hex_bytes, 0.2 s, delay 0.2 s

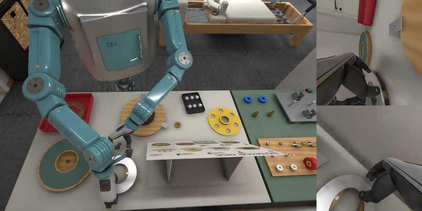R -141 691 80, -1 99 14, 5 14 -99, 42, tips 15 18 124, 21 75 125, 4 76 126. L -144 696 223, 1 78 -62, 100 3 5, 29, tips 15 -16 124, 15 -77 125, 6 -43 74. Base. Camera 736, 3 83 56, 100 -3 0

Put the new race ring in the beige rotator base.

7FE811857800800800904800800800800800800800800800834800849800800800B20800800800800800800800800800800800800
